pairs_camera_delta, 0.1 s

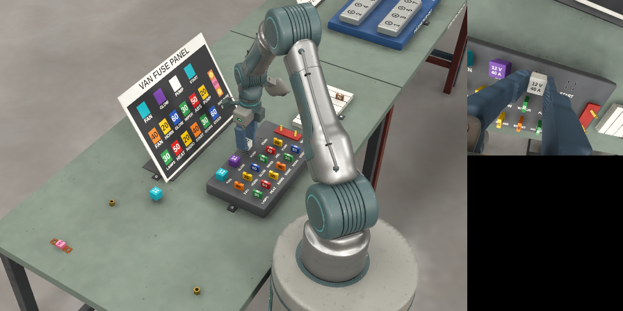R 47 -46 1941, 0 74 67, 53 -57 63, 26. Base. Camera 1346, 0 -74 -67

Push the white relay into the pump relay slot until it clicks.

position x=+0 y=+3 z=+4 grip=-26 | base forward=+0 left=+0 turn_left=+0.0
